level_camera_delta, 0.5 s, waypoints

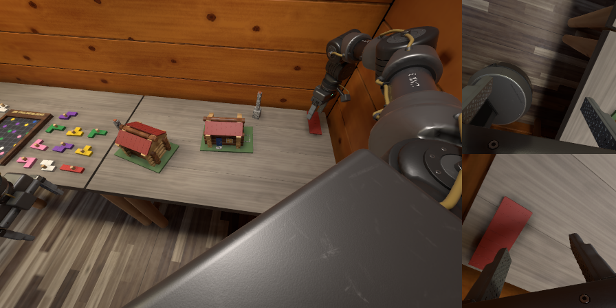R 376 578 630, -8 99 -7, -79 -11 -61, 73. L -499 495 157, 0 100 0, 9 0 100, 110. Base. Camera 1501, 0 82 58, 100 0 0

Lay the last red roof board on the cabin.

R538542525504567492500 L500500500 B500500500
